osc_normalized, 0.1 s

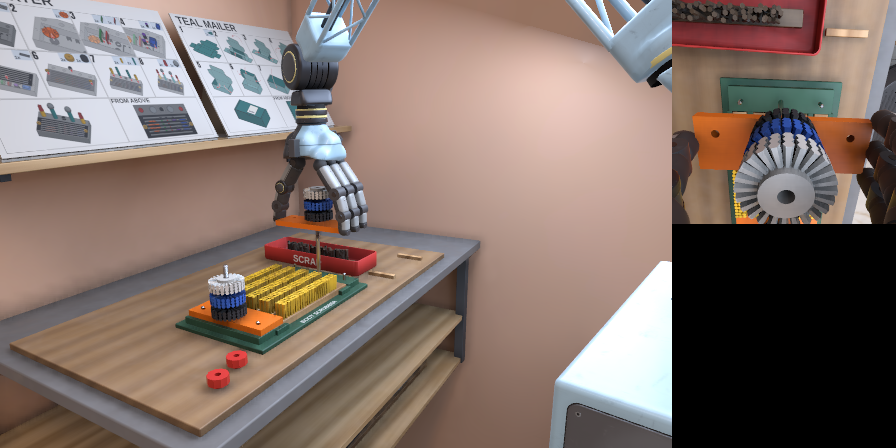R 748 -111 156, -1 1 -100, -99 -16 1, 151, tips 0 -89 176, 30 85 178, 0 86 179, -30 84 179. Camera 67 575 376, 66 -72 -24, -74 -67 -2

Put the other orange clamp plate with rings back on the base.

[0.010, 0.006, -0.012, 0.000, 0.000, 0.000, -0.79, 0.000, 0.000, 0.000, 0.000, 0.000, 0.000, 0.000, 0.000, 0.000, 0.000, 0.000, 0.000]
